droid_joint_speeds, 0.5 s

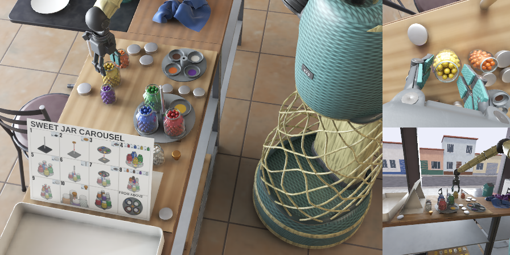R joints 135 52 17 95 -62 -57 -90, 731 -527 910, 0 1 -100, -95 -31 -1, 65. Torso joints 629. Base. Camera 1120 879 2388, -28 -53 -80, -87 50 -3

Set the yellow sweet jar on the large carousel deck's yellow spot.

[0.00, 0.00, 0.00, 0.00, 0.00, 0.00, 0.01, 0.69, 0.000, 0.000, 0.000, 0.000]
